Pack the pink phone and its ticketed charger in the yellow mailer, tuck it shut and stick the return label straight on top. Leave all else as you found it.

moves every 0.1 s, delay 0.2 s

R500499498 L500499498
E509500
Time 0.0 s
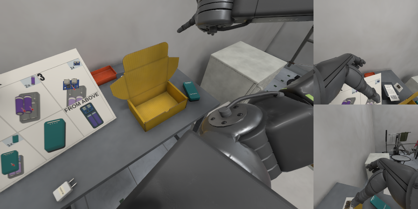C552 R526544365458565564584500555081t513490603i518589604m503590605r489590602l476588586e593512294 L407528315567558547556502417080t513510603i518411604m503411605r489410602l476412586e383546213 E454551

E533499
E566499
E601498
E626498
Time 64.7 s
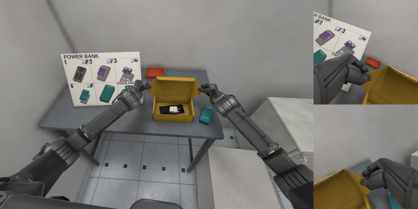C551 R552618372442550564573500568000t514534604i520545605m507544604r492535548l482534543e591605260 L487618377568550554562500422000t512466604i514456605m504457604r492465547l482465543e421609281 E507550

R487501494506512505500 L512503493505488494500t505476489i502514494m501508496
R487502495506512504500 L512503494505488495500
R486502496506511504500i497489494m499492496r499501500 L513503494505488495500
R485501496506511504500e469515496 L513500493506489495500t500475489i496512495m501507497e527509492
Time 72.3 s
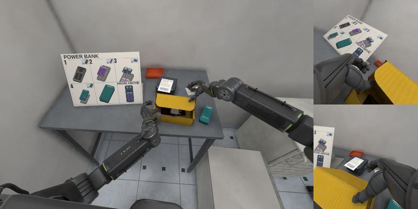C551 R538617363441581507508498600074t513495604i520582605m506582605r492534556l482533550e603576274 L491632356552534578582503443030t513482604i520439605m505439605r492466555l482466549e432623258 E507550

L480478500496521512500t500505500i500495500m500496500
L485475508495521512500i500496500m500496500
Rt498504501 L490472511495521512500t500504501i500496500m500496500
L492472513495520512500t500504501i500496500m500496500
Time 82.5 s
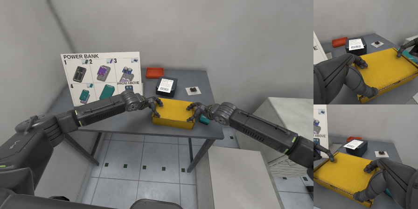C551 R538638347440580500517513598063t514501604i520573605m506579605r492534555l482533549e606583266 L501638354556580480483487402062t514499604i520427605m505421605r492466555l482467548e412588295 E507550

R499505499498500500500 Lt499498500
Rm495497501
Rm495497501 Lm496504501
Rm495496501
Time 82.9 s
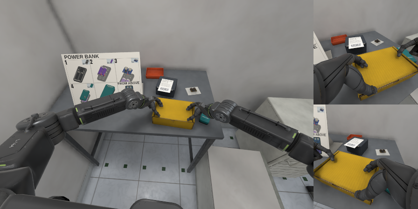C551 R538638347440580498517515597060t513505604i520573605m506581605r492534555l482533550e606583268 L501638354556580478483485403059t513495604i520427605m506419605r492466555l482467550e412588296 E507550

R499505498 L500505497
R499505496498499500500m495496501 L500504495498499501500
R499504494498498500500 L500504490498498501500m495505501
R499504491498497500500m495495501e502496500 L499504486498497501500
R498504488498496500500 L499505482498496500500
R498505486498496500500m495492501 L498505479498495500500m495508501
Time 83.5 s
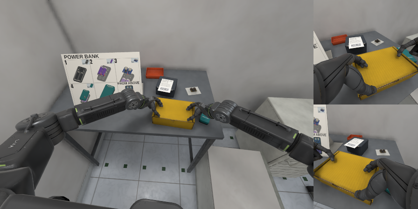C551 R538638347440580497516515598060t513505604i520573605m506583605r492534555l482533550e606583267 L501638352556580479484485402060t512495604i520427605m506417605r492466555l482467550e411589295 E507550

R498505486498495500500m495491501 L499505479498495500500m496509501
R498505487497496500500m495490501 L499504481497495500500
R498505490497496500500 L499504486m497508501
Rm496490501 L500504491m497507501
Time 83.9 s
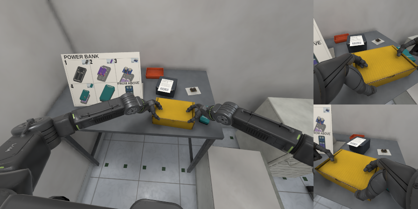C551 R538638343440580495511515598060t513505604i520573605m505582605r492534555l482533550e608581265 L500638347557580482489485402059t512495604i520427605m505419605r492466555l482467550e408591292 E507550

R499505495498499500500
Rm497491501
hold
Rm497492501
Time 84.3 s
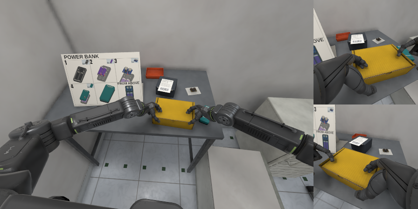C551 R538638342440580493509515598059t513505604i520573605m504580605r492534555l482533550e608581265 L500638345558580482491484402058t512495604i520427605m505421605r492466555l482467550e408592290 E507550

R499502497m499493500 L500502497
R499491497m500494500 L500493497499500501500e499494504
R501481498499501499500t500502500i500498500m501495500 L500483498t500499500i500501500m499506500
R507475504502503498500t500504500m501500500 L497474504501500501500m501505499
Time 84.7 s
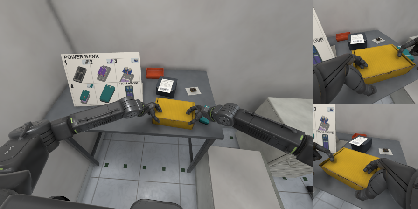C551 R538638341440580492509516598056t513505604i520573605m504575605r492534555l482533550e608581265 L500638344557580482491484402057t512495604i520427605m504423606r492466555l482467550e407591291 E507550

R517481510504505497500t500510500i500495500m501498500r500500499l500500499 L491473511503500501500t500494500i500505500m502500499
R531496517507508496500t499503500i500497500m500497500r500500501l501500500 L482485522506500501500t501486499i499509500m501503499r500500498l500499499
R541512522509510495500t500503500m500498500 L474500532507500502500t500496500i500503500m501504500r499500500l500500501
R540526523510511494500t500510499i499494500m500494499r500500499l500500499 L468513539509500503500t500496500i500503500m501505500r499500500l500500501
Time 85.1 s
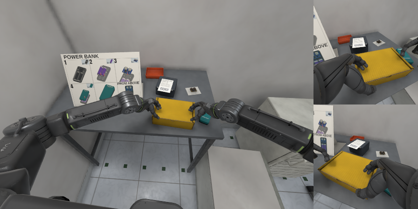C551 R542632344442582498514512598046t513512604i520569605m505572605r492534555l482533550e610578263 L497631347556581484492486401047t513489604i520432605m505428605r492466555l482467549e405587292 E507550

R529534520509510494500t500500501i500499500m500499500r499500500l499500500 L467520540509499503500t500504500i500499500r500500501
R512538514506507496500t500505500i500496500m500496500r500500499l500500499 L475528533509499503500
R499537507504504497500t500495500i500502500m500499500r500500501l500500501 L486534523508499502500
R494526502t500496500m500499500 L498537511
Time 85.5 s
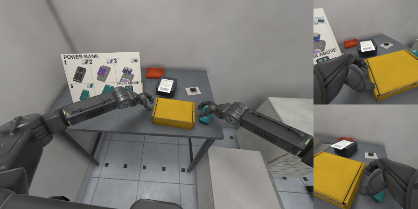C551 R553642351448584511525502597040t513515605i520566605m505569605r492534555l482533549e609583261 L487636360554584492492495400042t513488604i520433605m506432605r492466556l482467550e405586292 E507550

R494515500i500502500 L507535503e517516501
R492506500e494505505 L513525498
R489503500e494503506 L515514495
R490501498500499500500 L510505491501498500500
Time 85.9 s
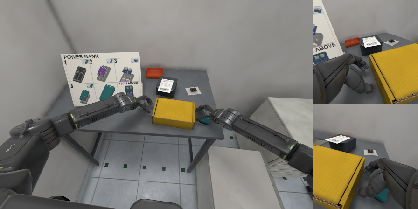C551 R551648352449585514526500596044t513511604i520567605m505567605r492534555l482533550e605588262 L488647363553585495492499400044t513489604i520433605m506433605r492466556l482467550e410591292 E507550

R493501495500498500500 L504502487501497500500
R495500491500496500500 L500501479500496500500
R495500488500494500500 L499501475500495500500i502501501
R495500487500494500500i502499500 L499500474500495500500t502500501
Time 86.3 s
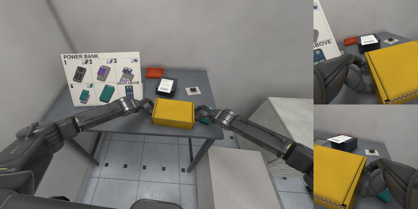C551 R549649351449585513525500597044t511511604i519569605m505568605r492534556l482533550e605588263 L490649360553585498495500400044t511489604i518432605m506433605r492466556l482467550e410594290 E507550

R496500489500494501500t502499500 L498500478500495500500
R502500492i502498500 L494500485t502501501i502502500
R508500495 L490500492
R509499497i502498500 L491500497t502501500i502502500
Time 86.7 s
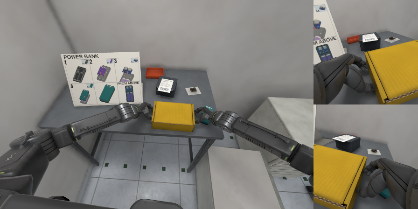C551 R549649348448585510520500598044t512511604i519569605m505568605r492534556l482533550e607587262 L489649354553585501501500400044t512489605i520432606m506433605r492466556l482467550e407597284 E507550

Ri500499500 Lt500500499i500501500
R502499498i499500500 Li499500500
Ri499501500 Li499499500
hold
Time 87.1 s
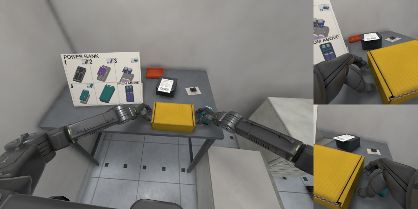C551 R551649348448585510518500598044t513511604i520567605m505568605r492534556l482533550e608585261 L486649353553585501501500400044t513489604i520433606m506433605r492466556l482467550e405596284 E507550

Rt499500500
R501492499 L498492499
R503479499t500501500 L496480499t500499501i500501500
R503468500501496499500t500502500i500499500 L496466501504501501500
R501463501502490499500t501508500i500496500m500497500r500500499l500500499 L497455503510502502500e489485504
R496466504503483499500t500503500i500497500r499500500l501500500 L504457510517504504500t500497499i500502499m500501500
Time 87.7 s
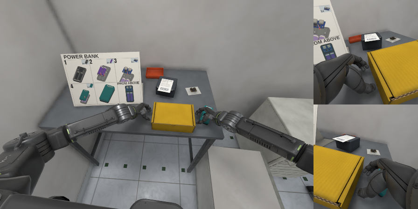C551 R552645348448585510518500598044t513511604i520568605m505568605r492534556l482533550e610583260 L486646353553585501501500400044t513489604i520433606m506433605r492466556l482467550e403595284 E507550

R491473507504480499500t500505500i500495500m500495500 L512467517521504505500t500492499i499504500m500504500r500500499l500500499
R487482509504479498500t499504500i500495500m500495500 L519481523523504506500t499499500i500501500m499500500r500501500l501500500
R485489509504481498500i500495500m500495500 L522491526523504506500t500494500i500504500m500503500r500500499l500500499
R484494508503482498500t500508500i500491500m500491500r501500500 L522494527524504507500t499500500i500501500r500500501l500500501
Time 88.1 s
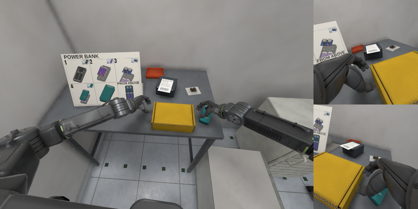C551 R551635349448585503501497600034t513516604i520563605m505563605r491534555l482533550e611574265 L487633358549586514497518402036t513484604i520436605m506435605r492466555l482467550e404593286 E507550

R483496506503483498500t500504500i500495500m500495500e488499517 L520493527524504507500t500496500i500502500r500499500l500499500
R482497506503482498500t500509500i500491500m500492500e486504516 L521492526524504507500t500491498i500505499m500505499r500500498l500500498
R481496507504481498500t500504500i500495500 L523492526524503506500t500499500i500501500m499500500r499500500l501500500
R481495508504482499500t500504500i500495500m500495500 L525498528525503506500t500496500i500503500m500502500r500500499l500500499
